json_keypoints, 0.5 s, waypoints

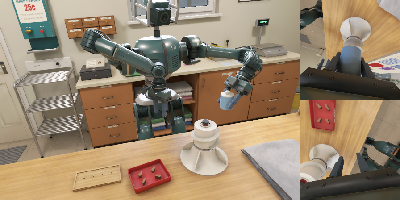R 376 -132 1051, -1 -1 -100, -91 -42 1, 40. L 504 136 1094, 4 -63 -77, 100 7 -1, 55. Base. Camera 1155 -410 1508, -87 26 -43, 32 95 -7
{"right": {"points": [376.7, -130.5, 1171.2, 403.1, -119.0, 1050.9, 348.9, -144.2, 1051.4]}, "left": {"points": [499.9, 211.9, 1187.0, 541.9, 138.3, 1094.1, 466.9, 133.3, 1094.6]}, "base": [0.0, 0.0, 0.000]}

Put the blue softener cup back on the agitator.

{"right": {"points": [376.8, -130.7, 1171.1, 403.2, -119.1, 1050.9, 349.0, -144.4, 1051.4]}, "left": {"points": [539.9, 91.6, 1208.1, 562.6, 11.7, 1115.5, 497.7, 19.9, 1115.6]}, "base": [-0.1, 0.0, 0.000]}
